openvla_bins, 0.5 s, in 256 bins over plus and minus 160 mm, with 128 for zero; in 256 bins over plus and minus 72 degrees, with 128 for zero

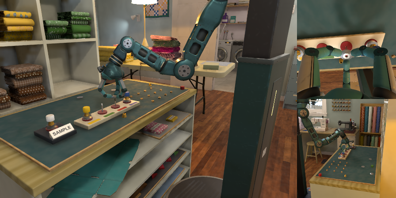R -153 -6 936, 1 95 32, 93 -13 33, 27, tips 0 -22 136, 19 11 136, -19 11 136. Base. Camera 1145, -1 -95 -32

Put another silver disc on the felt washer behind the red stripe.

128 130 128 127 127 128 21 128 128 128 128 128 128 128 128 128 128 128 128
